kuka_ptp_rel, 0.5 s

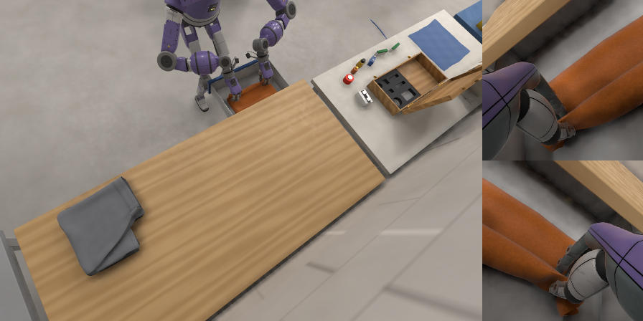R joints 60 40 -62 119 8 -79 68, 461 -103 720, 4 0 -100, 100 0 4, 8, tips 17 35 125, 22 58 126, 4 57 125, -13 51 122. L joints 68 42 -72 119 10 -77 75, 461 102 719, 3 -1 -100, -100 0 -3, 8, tips 15 -32 125, 16 -55 126, 4 -54 126, -13 -50 123. Torso joints 364. Base. Camera 1055 -626 1868, -20 27 -94, 55 82 12

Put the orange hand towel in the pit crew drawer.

R: PTP_REL {A1 -0.42, A2 -0.11, A3 -0.17, A4 -0.50, A5 -0.54, A6 0.57, A7 0.15}
R: GRIP(0.2)
L: PTP_REL {A1 -0.54, A2 -0.07, A3 -0.22, A4 -0.43, A5 -0.69, A6 0.53, A7 0.24}
L: GRIP(0.0)
